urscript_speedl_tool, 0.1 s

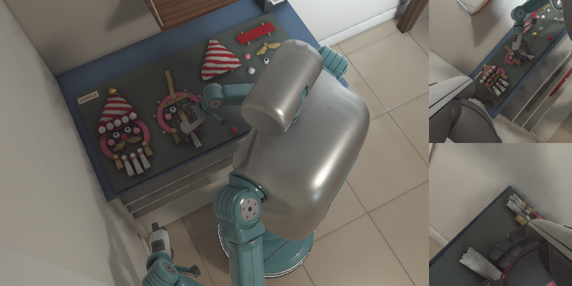R -117 1520 682, 1 100 0, -90 1 -43, 31, tips 16 23 125, 24 69 126, 6 68 125. L -168 1272 214, 0 100 0, 29 0 -96, 96, tips 15 12 123, 21 -106 124, 4 -106 125. Base. Camera 1553, -2 92 39, 100 2 0

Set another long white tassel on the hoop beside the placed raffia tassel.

speedl(in_tool([0.000, 0.000, 0.000, 0.00, 0.00, 0.00]), a=5) # right
rq_move(164) # right
set_thumb([0.000, 0.000, 0.000]) # right
set_index([-0.010, -0.001, 0.000]) # right
set_middle([0.000, 0.000, 0.000]) # right
speedl(in_tool([0.000, 0.000, 0.000, 0.00, 0.00, 0.00]), a=5) # left
rq_move(0) # left
set_thumb([0.000, 0.000, 0.000]) # left
set_index([0.000, 0.000, 0.000]) # left
set_middle([0.000, 0.000, 0.000]) # left
set_base([0.000, 0.000, 0.00])
